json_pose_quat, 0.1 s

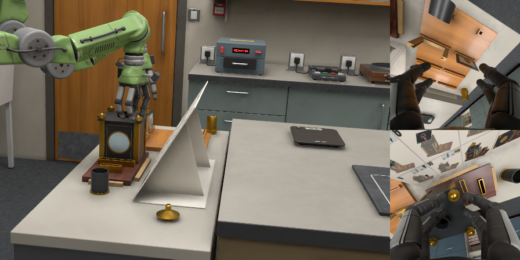R 458 133 173, 0 0 -100, -37 -93 0, 31, tips 18 -23 146, 18 24 146, -18 23 147, -18 -23 147. L 439 468 172, 18 8 -98, -38 92 0, 93, tips 18 54 147, 18 -54 146, -18 -54 147, -18 54 147. Base. Camera 768 -1437 543, -7 97 -25, 99 9 6
{"right": {"position": [0.458, 0.133, 0.173], "rotation": [0.000, 0.982, -0.188, 0.002], "gripper": 0.031, "thumb": [0.018, -0.023, 0.146], "index": [0.018, 0.024, 0.146], "middle": [-0.018, 0.023, 0.147], "ring": [-0.018, -0.023, 0.147]}, "left": {"position": [0.439, 0.468, 0.172], "rotation": [0.098, -0.193, 0.976, 0.020], "gripper": 0.093, "thumb": [0.018, 0.054, 0.147], "index": [0.018, -0.054, 0.146], "middle": [-0.018, -0.054, 0.147], "ring": [-0.018, 0.054, 0.147]}, "base": [0.000, 0.000, 0.000]}

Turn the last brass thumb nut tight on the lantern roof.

{"right": {"position": [0.457, 0.124, 0.174], "rotation": [0.000, 0.999, 0.050, 0.001], "middle": [-0.018, 0.023, 0.146], "ring": [-0.018, -0.023, 0.146]}, "left": {"index": [0.018, -0.055, 0.146], "middle": [-0.018, -0.055, 0.147], "ring": [-0.018, 0.055, 0.147]}}
